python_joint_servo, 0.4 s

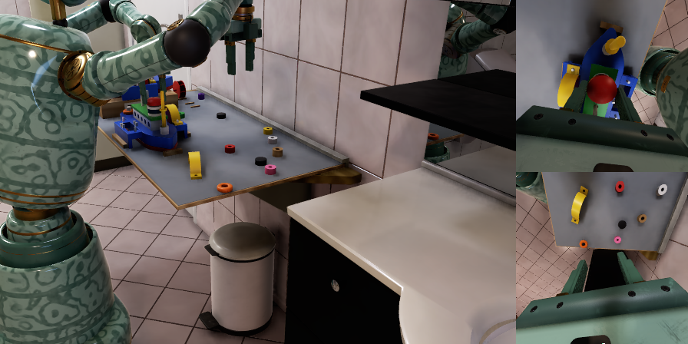R joints 158 66 -114 101 -120 141 -119, 458 -382 1070, 0 -1 -100, 98 17 0, 55. L joints 127 16 -97 117 -98 86 -23, 394 -12 916, -2 -13 -99, -99 11 0, 51. Torso joints 180. Base. Camera -289 -1381 1331, 58 71 -40, 78 -62 2
right.servo_j([2.762, 1.144, -1.983, 1.768, -2.102, 2.469, -2.084])
right.gripper.move(0.055)
left.servo_j([2.222, 0.288, -1.696, 2.047, -1.704, 1.503, -0.404])
left.gripper.move(0.051)
torso.move(0.180)
base.move(0.000, 0.000, 0.000)

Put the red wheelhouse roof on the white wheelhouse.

left.servo_j([2.214, 0.287, -1.703, 2.052, -1.714, 1.495, -0.397])
left.gripper.move(0.047)
